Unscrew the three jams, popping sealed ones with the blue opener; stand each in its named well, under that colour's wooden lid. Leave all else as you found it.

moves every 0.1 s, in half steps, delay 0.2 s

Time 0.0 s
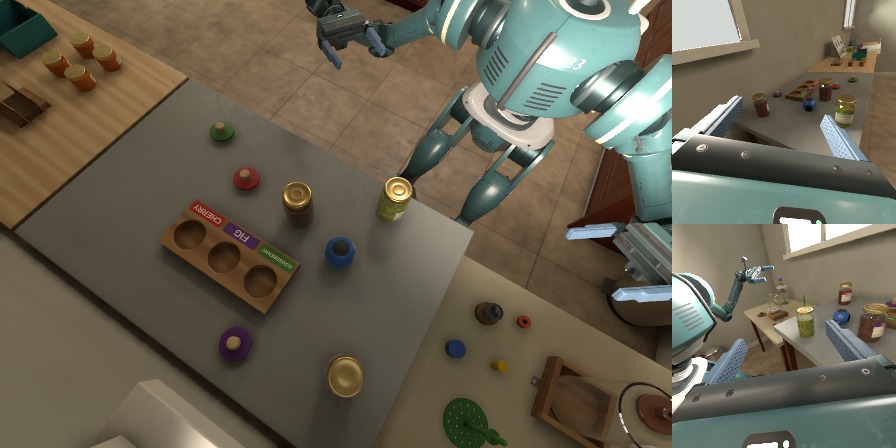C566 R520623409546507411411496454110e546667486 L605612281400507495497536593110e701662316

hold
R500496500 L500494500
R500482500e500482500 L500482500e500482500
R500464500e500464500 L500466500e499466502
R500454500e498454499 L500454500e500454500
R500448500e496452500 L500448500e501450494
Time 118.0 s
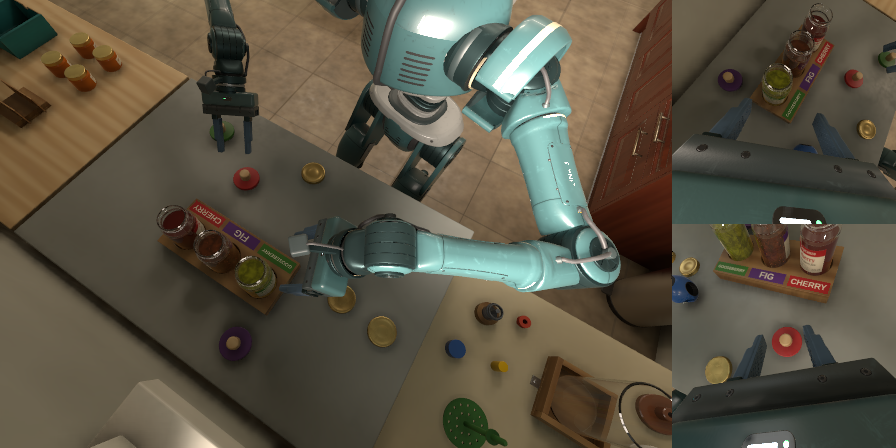C566 R445647358496574432400500506052e434590467 L483629286437576514522500598086e592604280

hold
hold
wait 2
R501516494
R503532488
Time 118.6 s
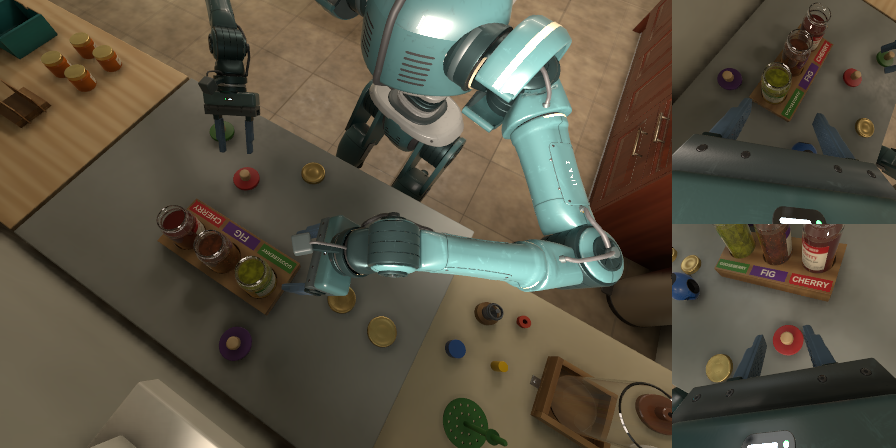C566 R446648359497574432400500505052e434591468 L484628286437576514522500598086e592604280

R503554479
R503568474500498500500
R503568479
R501558487
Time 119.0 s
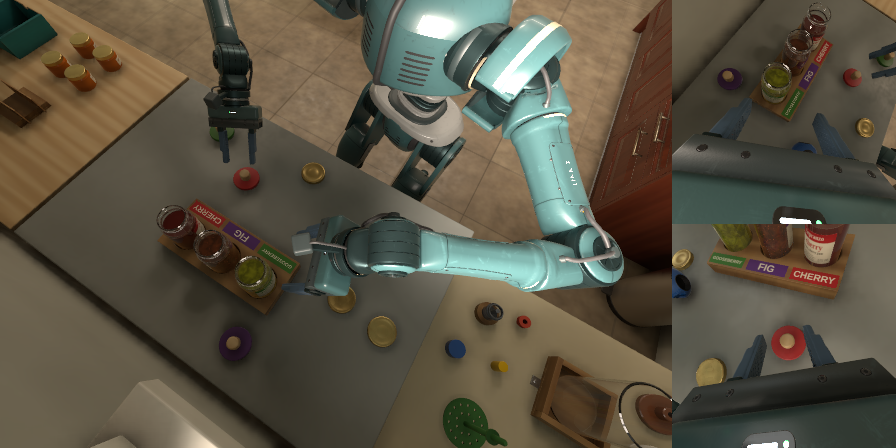C566 R446657355497574432400500505052e433594463 L484628286437576514522500598086e592604280

R501540494
R501522498e499506490
R500510500
hold
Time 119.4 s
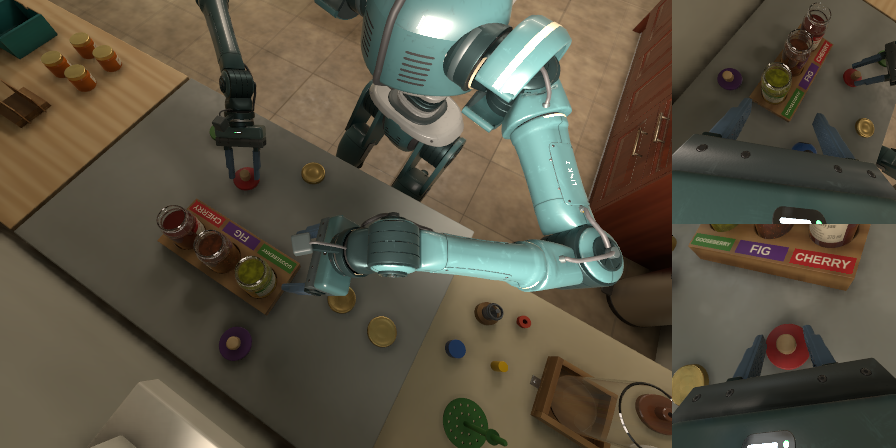C566 R447668353497574432400500504052e432601458 L484628286437576514522500598086e592604280

hold
hold
R500500500502500501460
hold
R502500501500500500500
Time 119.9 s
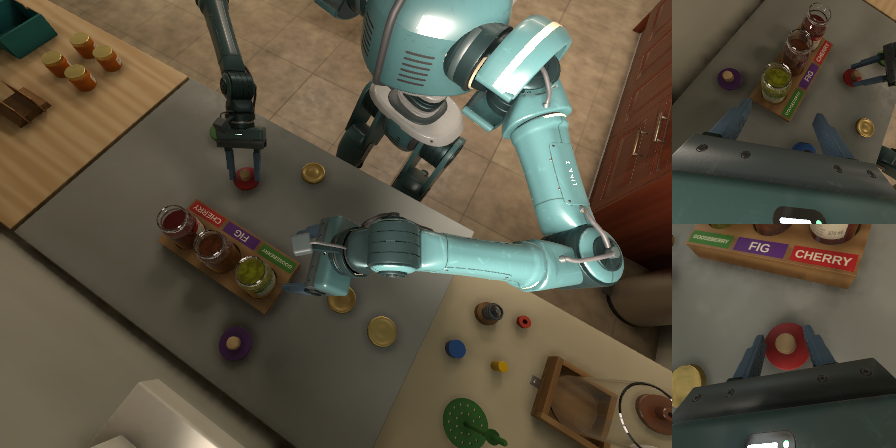C566 R447668353497574433400500504052e431600457 L484628286437576514522500598086e592603280

hold
R500500500
hold
R498490499
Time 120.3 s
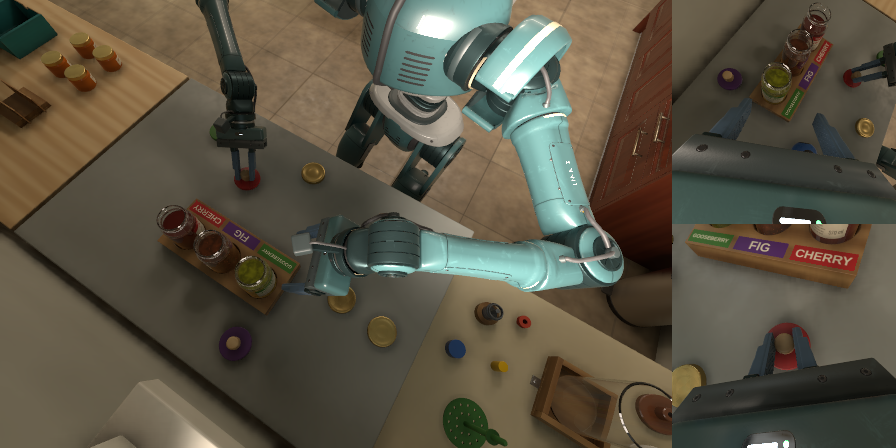C566 R447668353497574433400500504025e431600457 L484628286437576514522500598086e592603280

R498474499
R490454494
R475432483
R461424472
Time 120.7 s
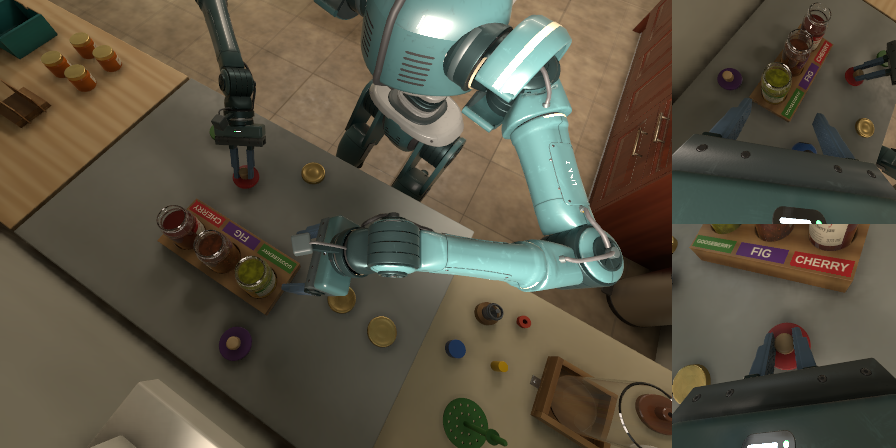C566 R446665353497574433400500504024e431599458 L484628286437576514522500598086e592603280

R448426463
R441430459e497460470
R439432458
R441434459500502500500
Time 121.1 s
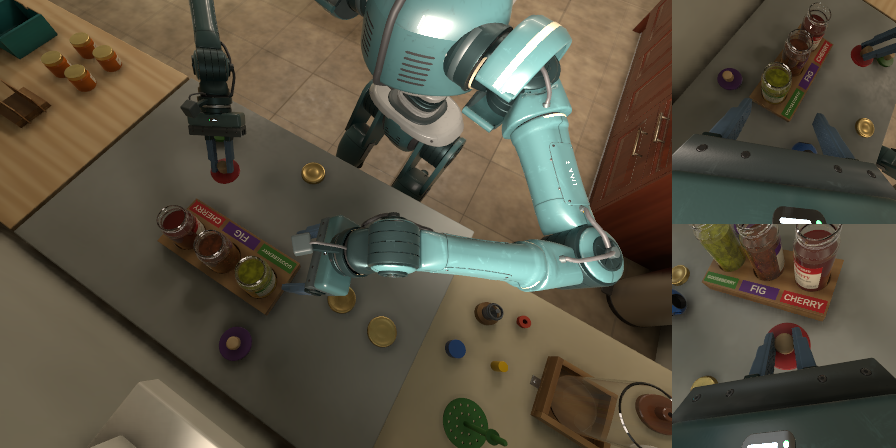C566 R437649346497574433400500504024e431591456 L484628286437576514522500598086e592603280

R443436460
R448442465
R464458474
R479476485
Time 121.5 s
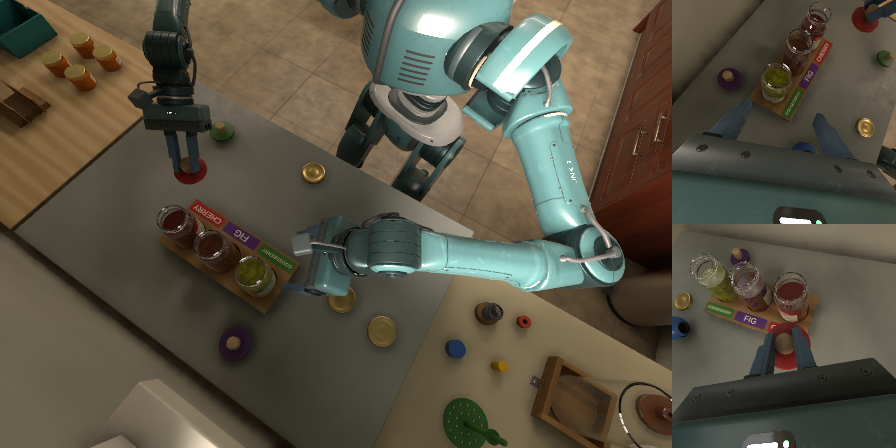C566 R424634337497574433400500505024e430585449 L484628286437576514522500598086e592603280

R490490494
hold
hold
hold
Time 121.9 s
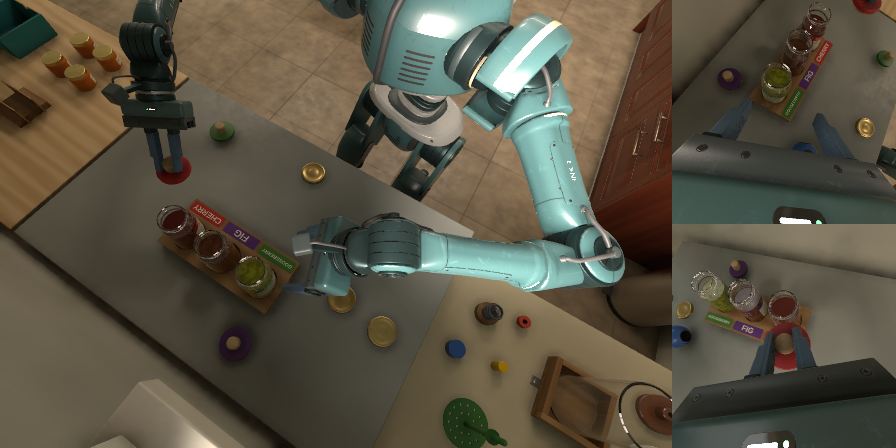C566 R420630334497574433400500505024e430583445 L484628286437576514522500598086e592603280

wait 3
R499500481
R498500460
R498500432
R495502414
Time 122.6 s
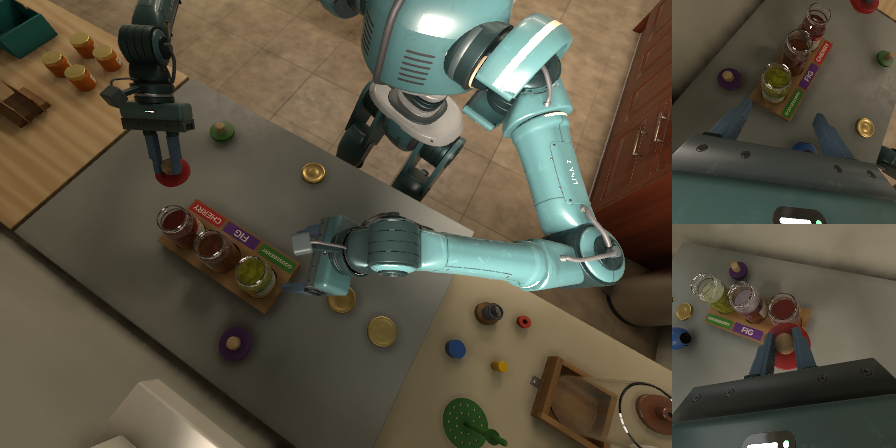C566 R420630331497574433400500505024e430583444 L484628286437576514522500598086e592603280

R495516418
R495530437499500502500
R497528466
R499518490
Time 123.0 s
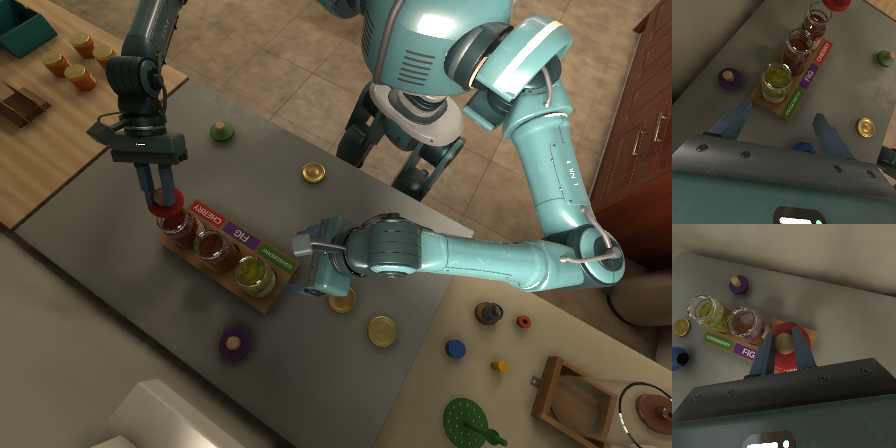C566 R419632315497574433400500505024e431585427 L484628286437576514522500598086e592603280

R500512500
R500514500
R500518500e501500498
R500524500
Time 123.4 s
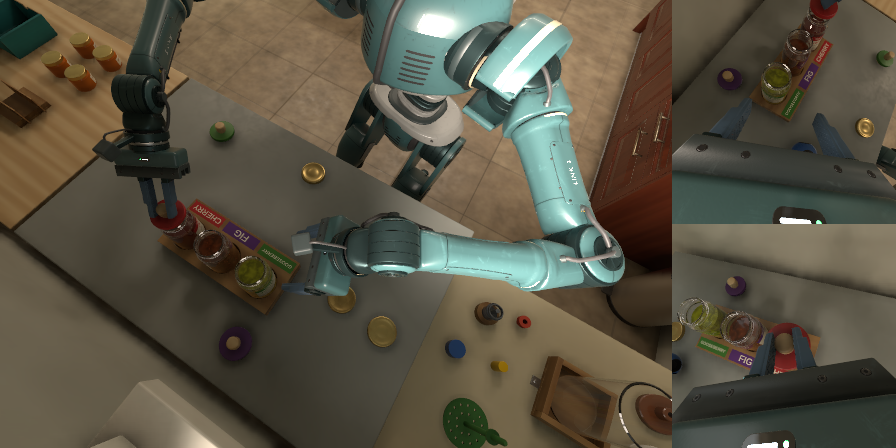C566 R419636312497574433400500505024e432588422 L484628286437576514522500598086e592603280

R502528501
R501536503
R501534503
R501530503
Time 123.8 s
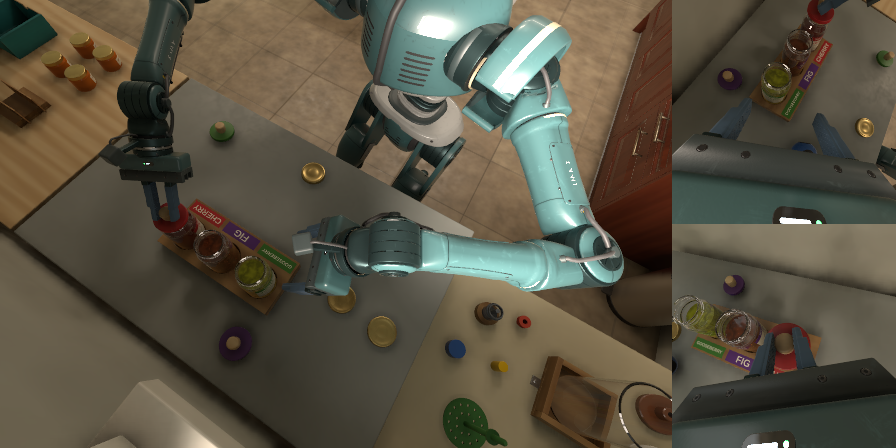C566 R419639312496573431400500505024e432588422 L484628286437576514522500598086e592604280

R501516503
R501500503
R501496503
hold
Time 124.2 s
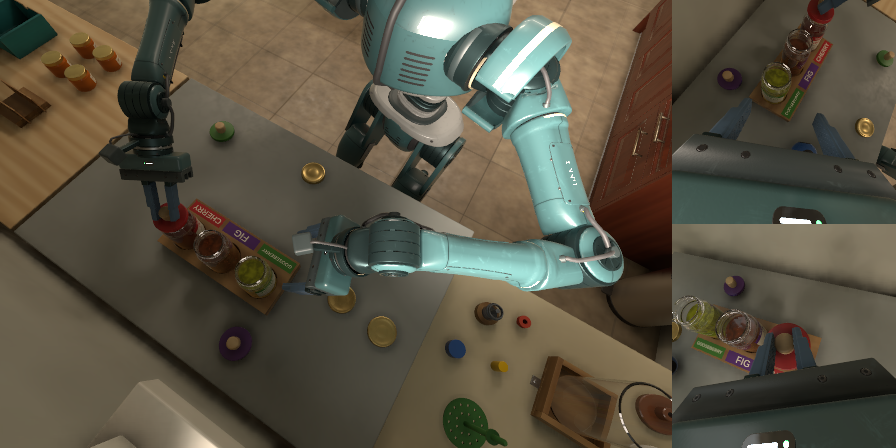C566 R419639312496572431400500505024e432589422 L484628286437576514522500598086e592604280

L500498500
hold
R502496501500500500528 L500500500500500500465
hold
hold
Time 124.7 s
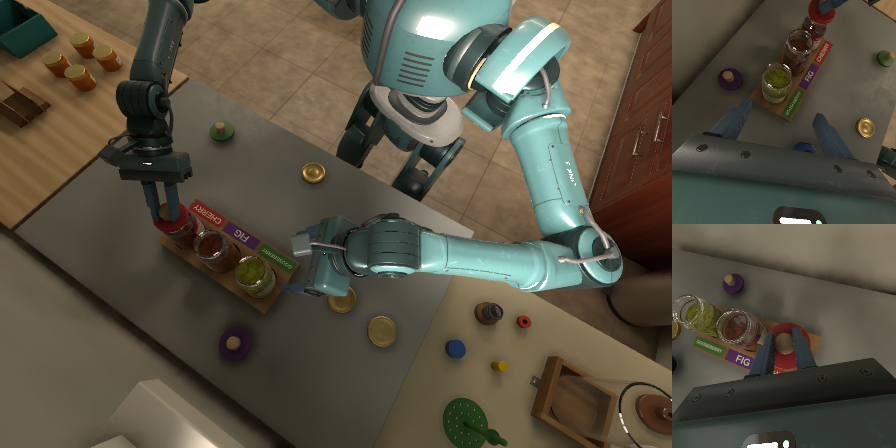C566 R419639312497574433400500505024e432588422 L484628286437576514522500598086e592604280

hold
hold
hold
R500498500 L498500499
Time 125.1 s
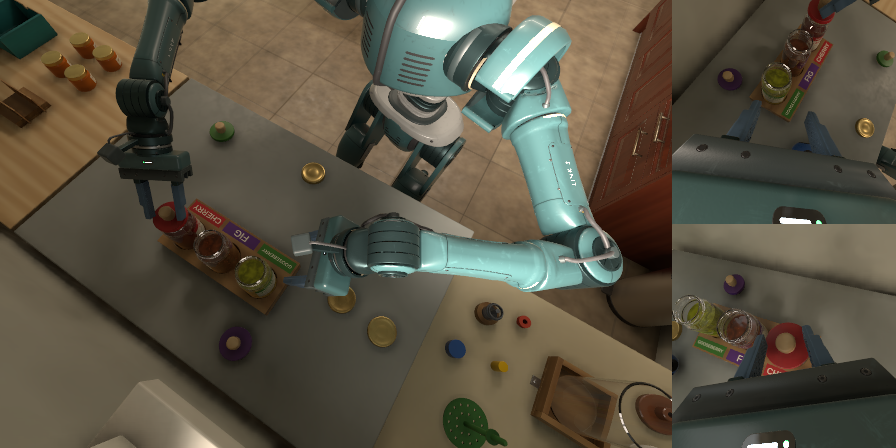C566 R419638312496574432400500505052e432588422 L484628286437576514522500598058e592604280

R499488502 L488500488499496502500
R500472507 L476500474500492504500
R502452517 L456504456500486507500
R504440528 L442510441501480510500
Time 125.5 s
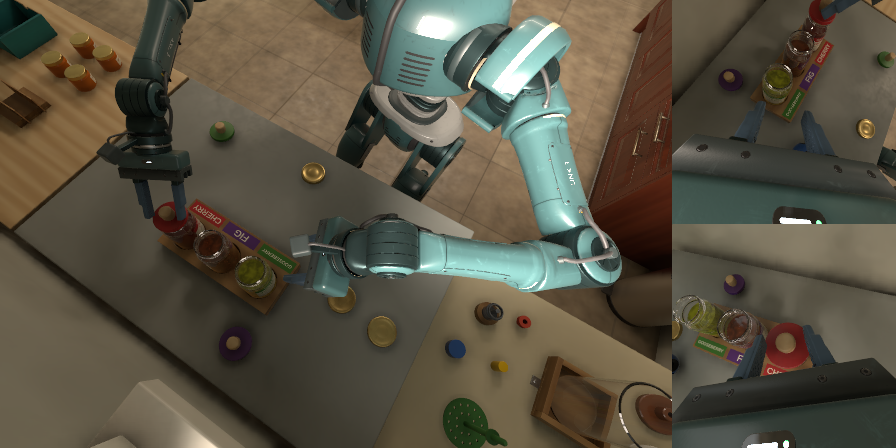C566 R419637312496574433400500505052e432587422 L483628285437576513521500598051e591604280

R508450546 L436520435501480510500
R512466563 L436530435499480509500
R516480572 L440538440499480509500
R517486575 L444546442500480512500
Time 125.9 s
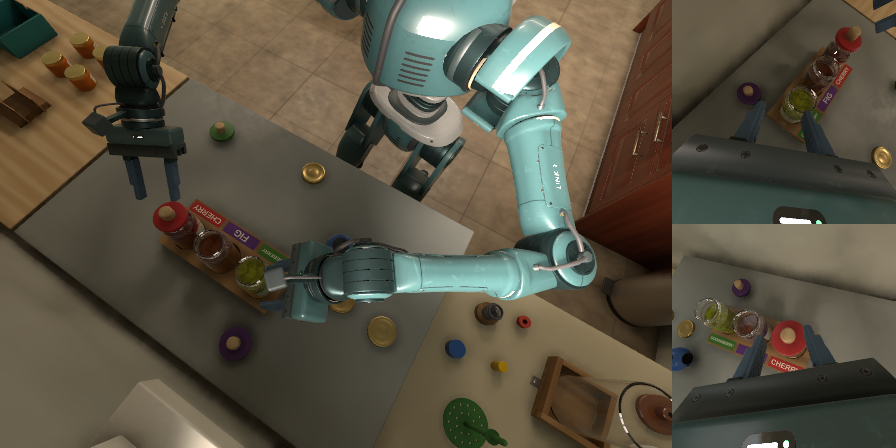C566 R420626319496574432400499505052e431582430 L472630273431572506508500600051e583606280

R518488573 L446556445499482509500
R517488570e506492566 L451558448499482509500
R513490554 L464546463499486506500
R509494536 L477532475500492504500
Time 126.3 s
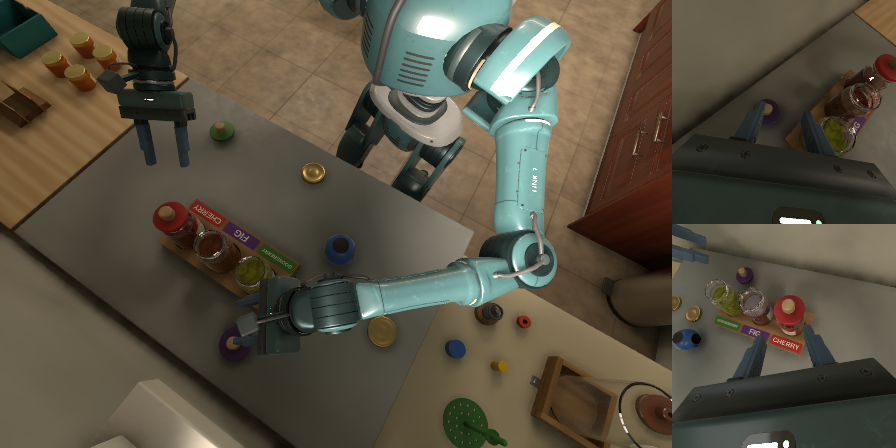C566 R424622335496574432400499505052e431580447 L459640260426567496494500600051e572611282

R504498516 L489516487
R500500504501500498500
hold
hold
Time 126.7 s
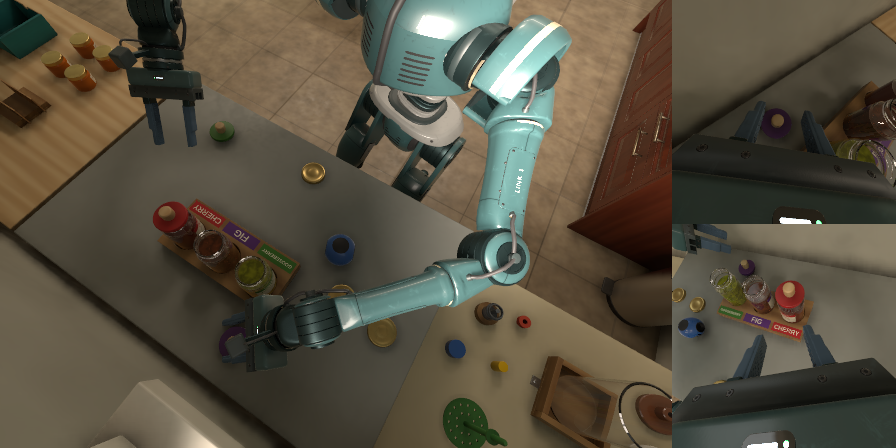C566 R426621343496574432400499505052e432580455 L454648255424565491488500599051e566615284

hold
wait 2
L496514500
L489532498
L482558499500498500500
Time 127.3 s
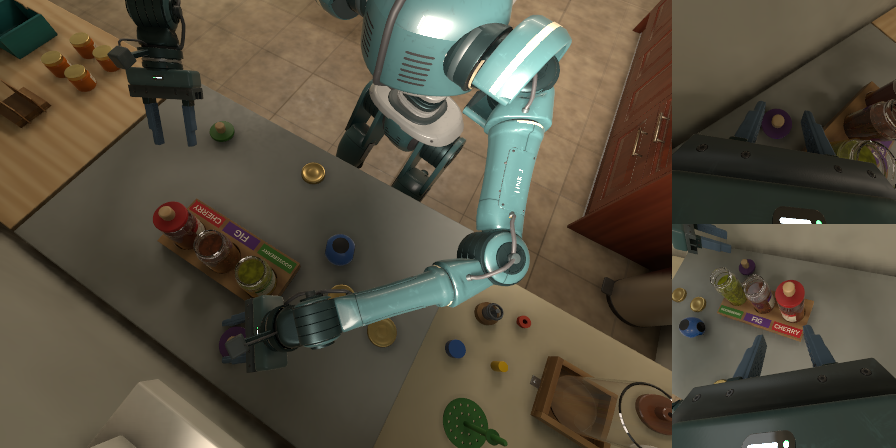C566 R426621343497574433400500505052e432580455 L453648254424565491488500599051e566615284

L479572497
L482572499
L488560497499500502500
L495540497
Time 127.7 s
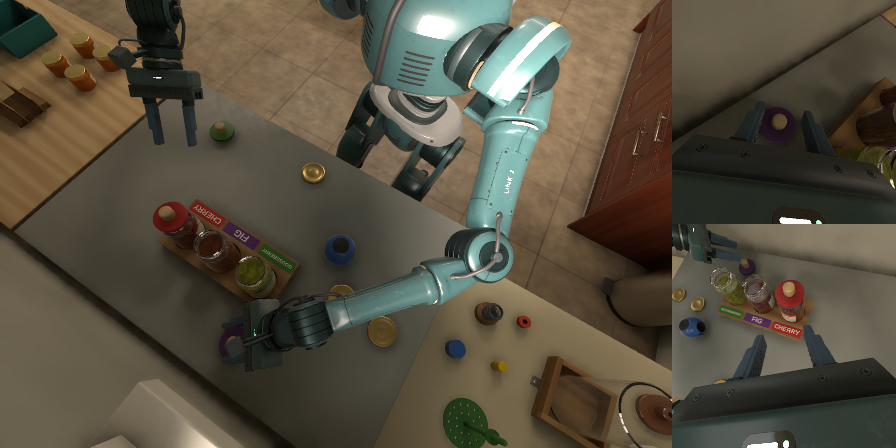C566 R426621343497574433400500505052e432580455 L450659254424565490487500599051e562619287

L500524500
L500510500
hold
hold
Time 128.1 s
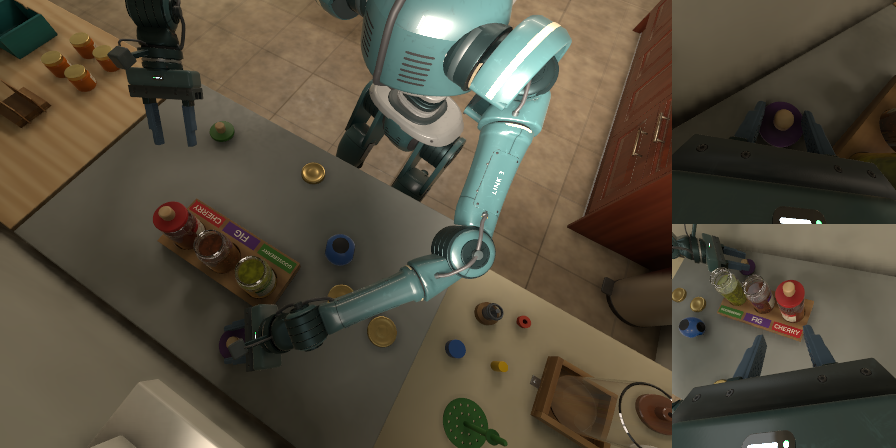C566 R426621343497574433400500505052e432580455 L448669254424564490487500599051e559623290

hold
L500500500500500500461
hold
hold
hold
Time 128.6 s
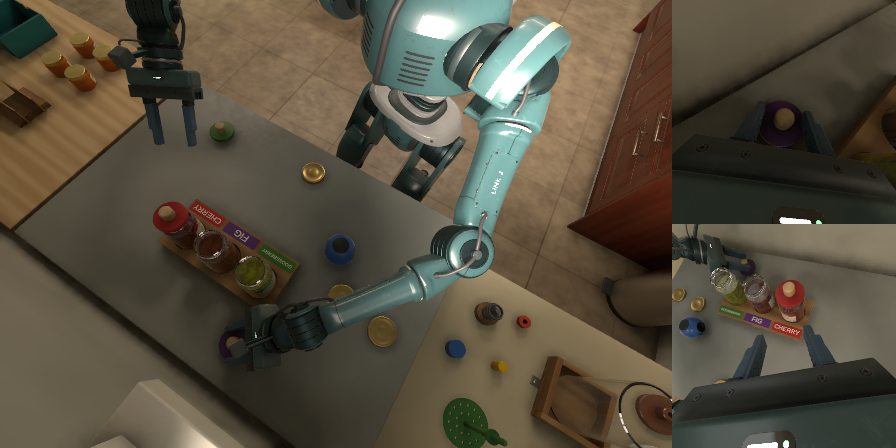C566 R426621343497574433400500505052e432580455 L448669254424564490487500599050e558624290

hold
hold
hold
hold
